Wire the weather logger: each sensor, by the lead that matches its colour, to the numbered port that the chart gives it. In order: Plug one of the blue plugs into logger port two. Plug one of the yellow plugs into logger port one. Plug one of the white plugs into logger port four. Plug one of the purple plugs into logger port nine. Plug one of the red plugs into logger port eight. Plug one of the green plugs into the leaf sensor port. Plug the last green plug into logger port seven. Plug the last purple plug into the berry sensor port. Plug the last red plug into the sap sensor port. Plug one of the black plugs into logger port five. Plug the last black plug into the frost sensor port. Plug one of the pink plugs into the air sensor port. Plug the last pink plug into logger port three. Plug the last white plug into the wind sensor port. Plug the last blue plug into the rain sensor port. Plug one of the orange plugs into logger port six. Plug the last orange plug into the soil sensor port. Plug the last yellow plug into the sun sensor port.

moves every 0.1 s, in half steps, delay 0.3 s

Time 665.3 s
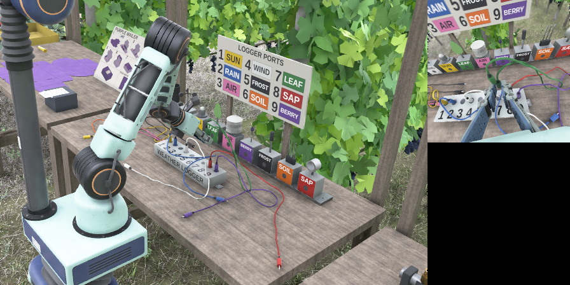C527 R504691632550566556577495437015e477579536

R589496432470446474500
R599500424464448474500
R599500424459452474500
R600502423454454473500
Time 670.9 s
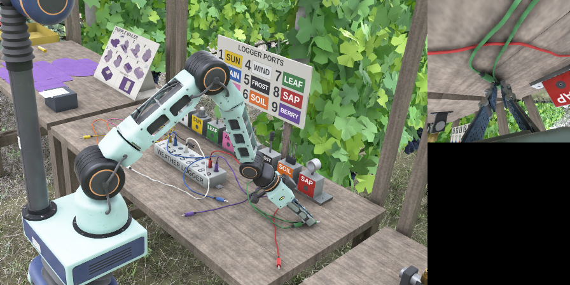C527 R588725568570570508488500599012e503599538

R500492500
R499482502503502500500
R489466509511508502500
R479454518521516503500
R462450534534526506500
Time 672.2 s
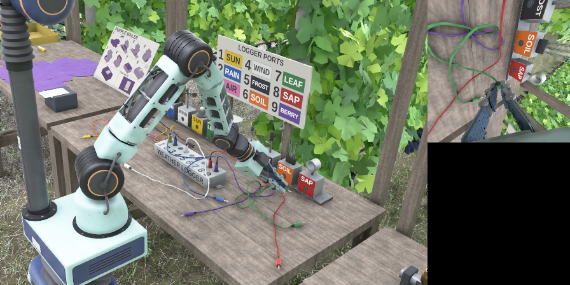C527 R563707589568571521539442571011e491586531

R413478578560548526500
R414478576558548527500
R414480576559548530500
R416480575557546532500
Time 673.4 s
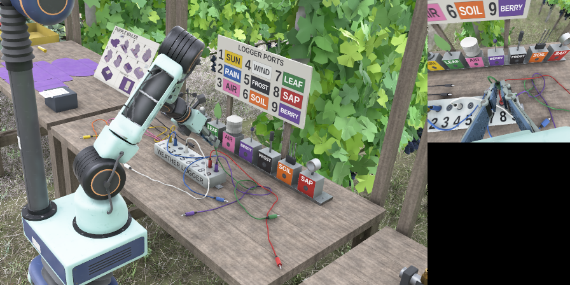C527 R508695636555571544571488431011e486587541

R497540500503500503500
R501530498
R501520498
R495510496
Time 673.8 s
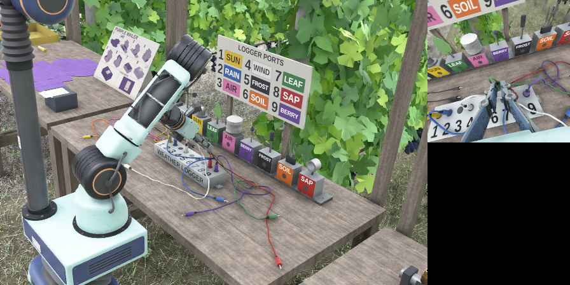C527 R504704640554570546565499424011e491594548

R489502491
R482500484
R477500480
R479498484
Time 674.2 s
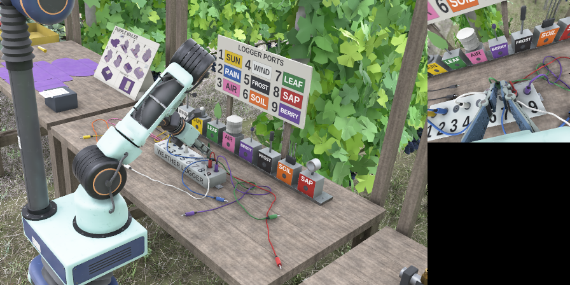C527 R503708639554571546566500424011e493597550

R486500488
hold
R498500499
hold
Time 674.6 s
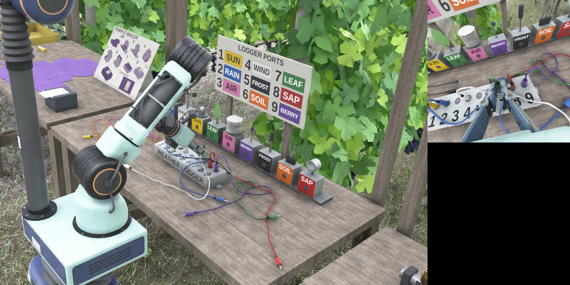C527 R499707636554570547566500425011e491595549

hold
R500494500
R500484500
R502470501498500499500
R503458503
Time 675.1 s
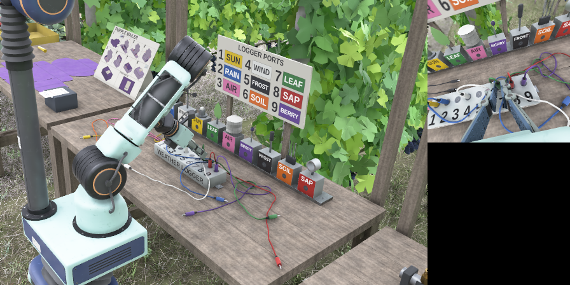C527 R499707635554571546566500424011e491595549

R508452507
R515452513
R524462521
R532476528e510504495
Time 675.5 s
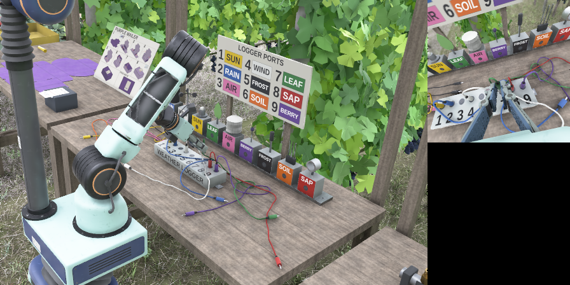C527 R499700636554571546566499425011e488591546

R535498530501500498500
R532516528
R524532521
R517540515
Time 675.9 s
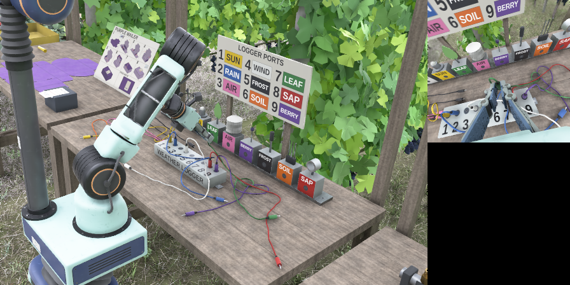C527 R505693641554571546565499424011e487588543

R509544508
R505540504
R502530501
R501518498
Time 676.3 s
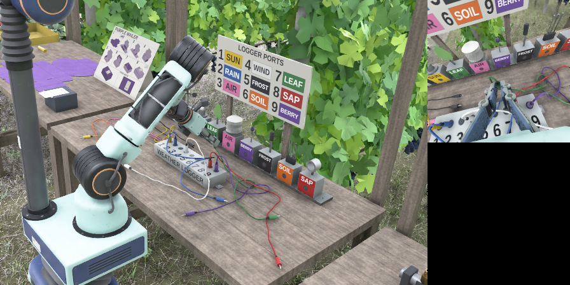C527 R510700645554570546565499424011e492594548

R501508498
hold
hold
hold
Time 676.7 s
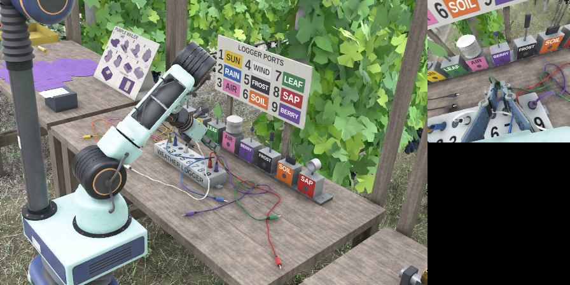C527 R510706645554570546566499424011e494599551

R497490500
R493478502
R486470501
R476468500
R462478501
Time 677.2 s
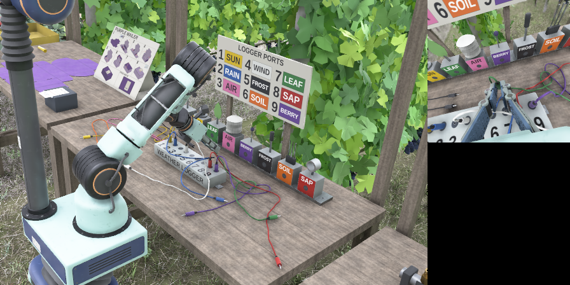C527 R510706645554570546566499424011e494598551

R451492502
R456508501
R470520501
R483532501
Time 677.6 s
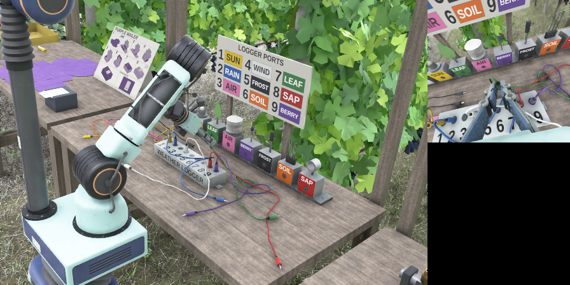C527 R505699645554570546566499425011e490594550

R489538498e514526518
R485528490
R479518482
R471508475
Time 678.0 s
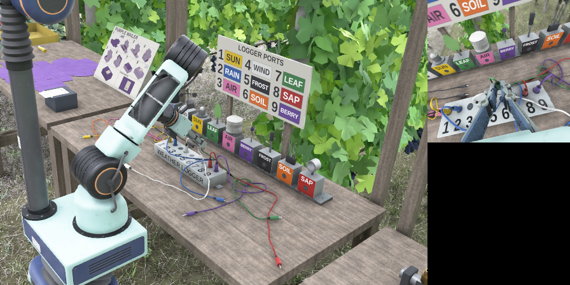C527 R498703645555570546565499424011e489596554

R467502471
R464500468
R462502467
R463500470
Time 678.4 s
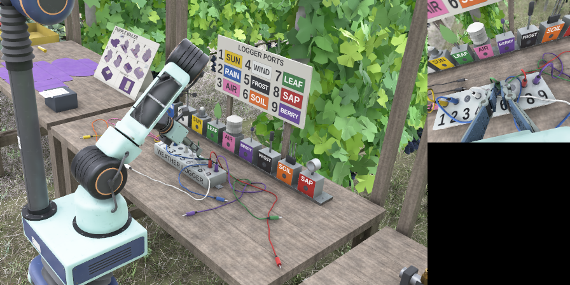C527 R493708642554570546566499424011e489598556

R463500470
R465502470
R464508468
R464514471
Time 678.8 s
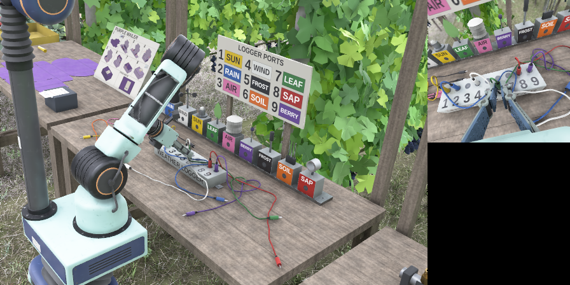C527 R485708635554570546566499425011e486596556

R467518474
R471514475
R477506477
R488482487
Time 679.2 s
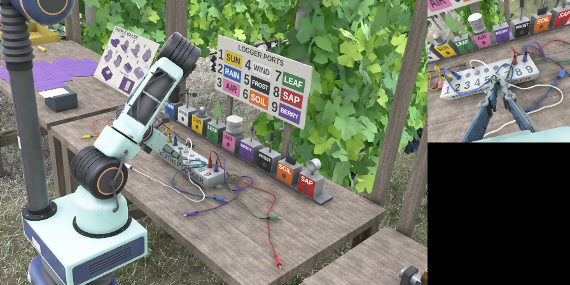C527 R478709628554570547566499425011e483595557

R500458497e493468465
R507444501e493460451
R512440505e488456447
R509452505
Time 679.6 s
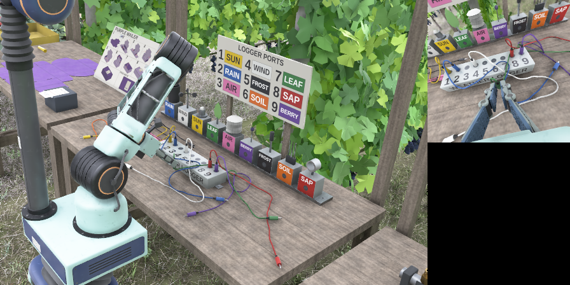C527 R473710624555570547566499425011e481594558

R506466505
R503484503
R500496500
hold
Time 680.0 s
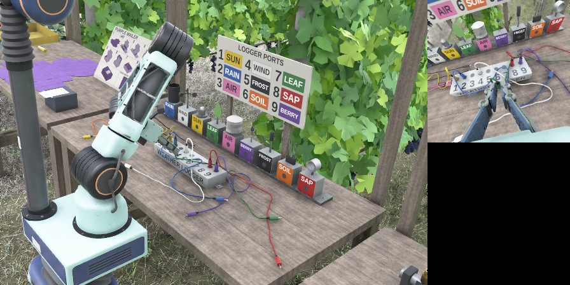C527 R475698624554570546566499425011e479586548

hold
hold
hold
R500492500
R500482503498496499500
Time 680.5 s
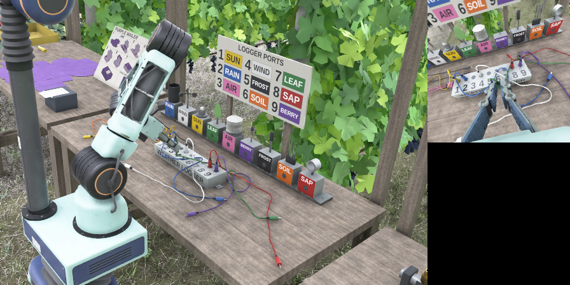C527 R475696625554570546566499424011e478584546

R502468507492490493500
R505458512484482488500
R509454526476470482500
R514458539470458474500
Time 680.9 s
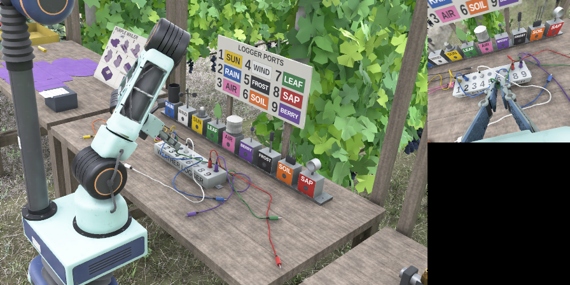C527 R476693625554570547567497426011e477583545

R519470554462450467500e509508511
R521482564459446464500e519522527
R524494569458444463500e519528536
R525498572458440463500e518530540
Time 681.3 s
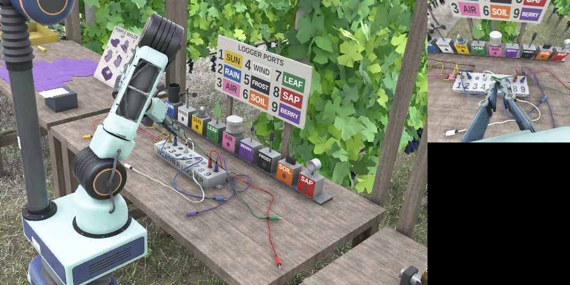C527 R478684632554570546581472449011e474579540

R526500573456440462500e517532541
R526500573458442463500e515534540
R525500572458442463500e513534540
R525502572458440463500e510536540
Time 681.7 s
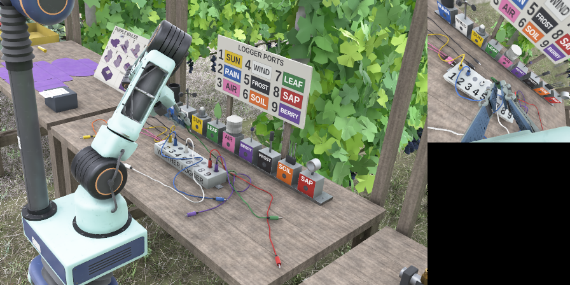C527 R483683647554571546580440499011e478585548

R523510568458440463500e507538541
R521518564458440463500e506540542
R519532557459440462500e504542541
R517544547459442462500e503544540
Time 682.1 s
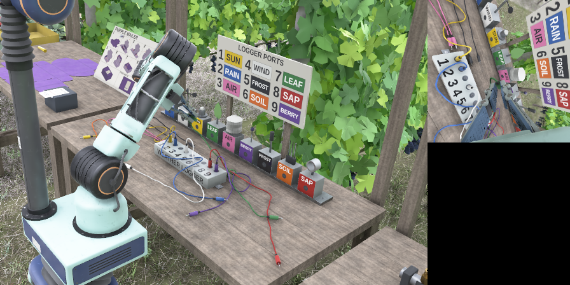C527 R489683663553571546550430551011e481593557

R514556542458442463500
R511564539458440463500
R512566537458440463500
R514566536459442464500
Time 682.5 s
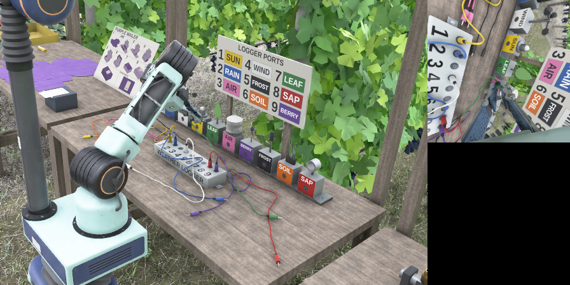C527 R493691675553571546501445584011e482603567

R515566534464448468500
R515562532471456472500e501552530
R514550526479468479500
R513540522485480487500
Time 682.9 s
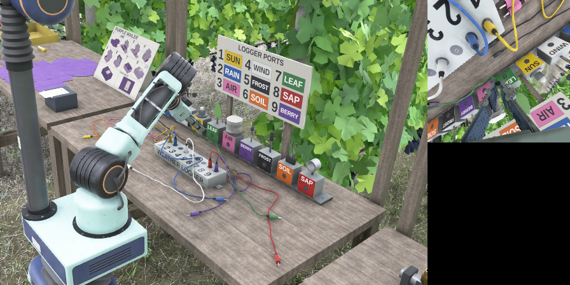C527 R496706683552572546453480586011e481613575

R512526513494490495500
R508516507498496499500
R503506503
R499502502
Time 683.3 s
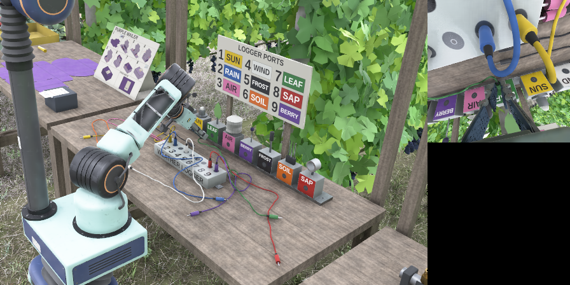C527 R499716689553571546434500575011e480624581

R500500500
hold
hold
R499500504
R499500510
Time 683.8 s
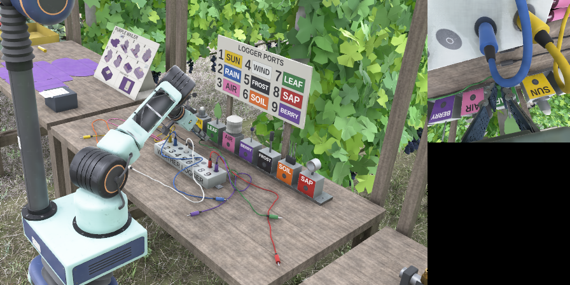C527 R500718690552571547434500575011e480625582

R502500515
R507498517
R511498515501500498500
R514500512
R518498513501500498500
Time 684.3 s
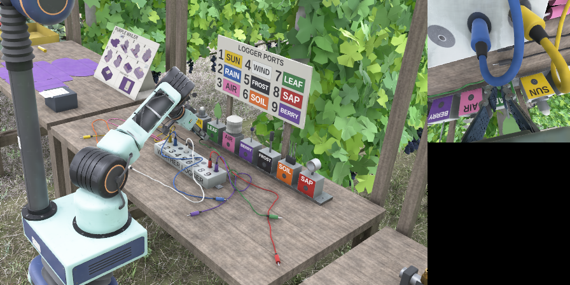C527 R500717692552571547434500575011e479627583

R522496514503500497500
R528494517504500495500
R529492518505502494500
R532492518
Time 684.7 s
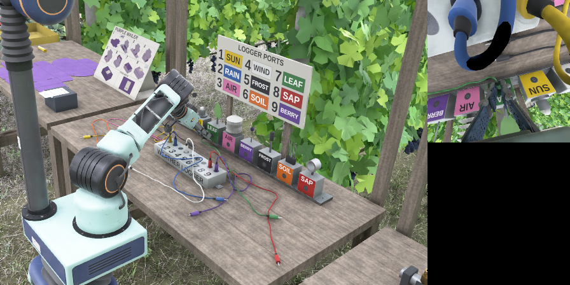C527 R502717694553571547434500575011e479629584

R531490516505500494500
hold
hold
R520494510504502495500
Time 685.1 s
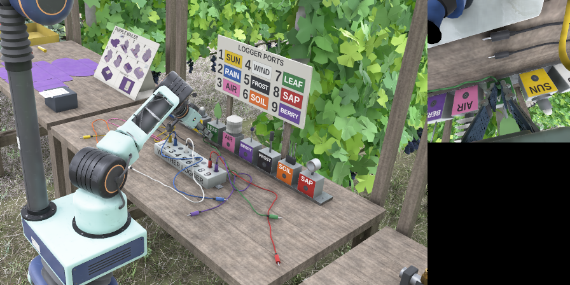C527 R504717696553571547434500575011e478631585

R512494505503500497500e508506499
R510496504e507502498
hold
hold
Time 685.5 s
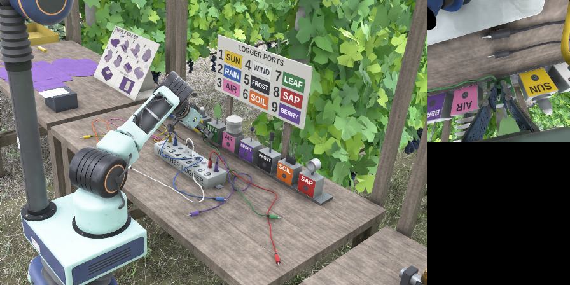C527 R504717696553571547434500575011e479631585

R513496503501502498500
hold
hold
R504498501501500498500
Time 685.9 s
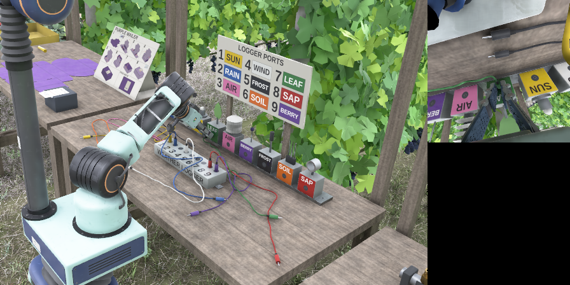C527 R504717696553570547433500575011e480631584

R498498496500500500500
R495500496
R497500497500500500511
hold
hold
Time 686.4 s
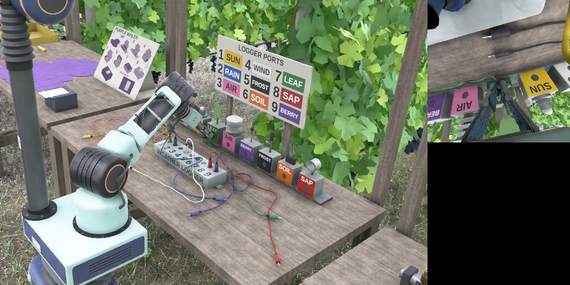C527 R504717696553570548433500575011e480631584

hold
R498498499
R495494496
R494486492
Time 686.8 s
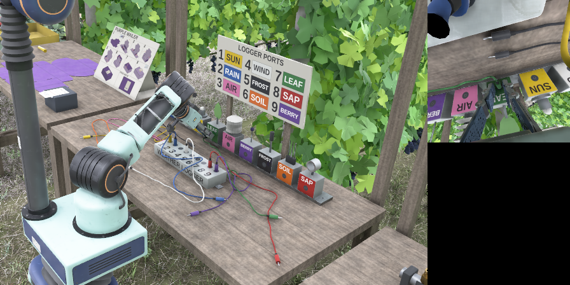C527 R504717696553570548433500574022e480630584

R491472486498502499500
R490456478496502499500
R491440468493502499500
R497428458491506498500e504446471
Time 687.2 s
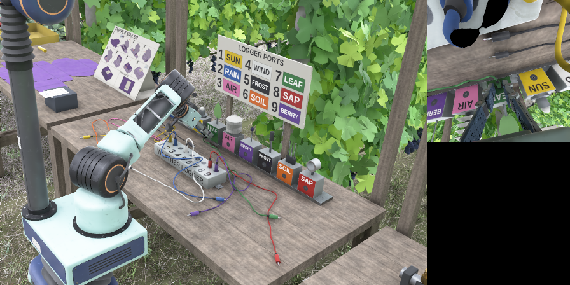C527 R503716695553570548433500574023e480629583

R508428446489510498500
R520434432486514498505
R532450419489516498500
R535468408491520498500
